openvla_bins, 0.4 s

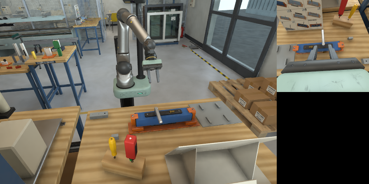R 91 -66 902, 11 97 -19, -99 10 -9, 37. Base. Camera 716, -4 -84 -54

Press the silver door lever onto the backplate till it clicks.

done
